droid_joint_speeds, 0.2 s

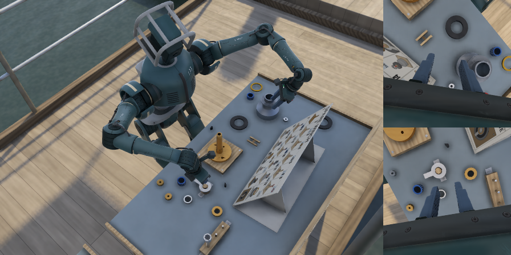R joints 125 45 -125 84 -51 76 -61, 513 -242 208, 0 29 -96, 100 -2 -1, 30. L joints 121 48 -127 76 -41 98 -117, 454 293 206, -37 -33 -87, -68 74 1, 48. Torso joints 371. Base. Camera 1083 -711 1458, -50 39 -78, 67 74 -7

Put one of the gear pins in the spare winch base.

[-0.28, 0.08, 0.09, -0.14, -0.14, -0.30, 0.49, 0.73, -0.01, 0.00, 0.00, 0.00, 0.00, -0.01, 0.00, 0.57, 0.004, 0.000, 0.000, 0.00]
